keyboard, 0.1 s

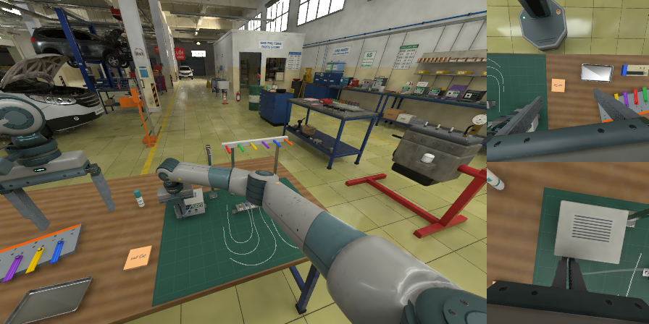R -274 579 543, -3 99 12, 96 0 29, 6. L -430 336 314, 0 100 0, -90 0 -44, 128. Camera 620, 0 49 87, 100 0 0

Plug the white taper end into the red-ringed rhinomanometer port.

R> x6
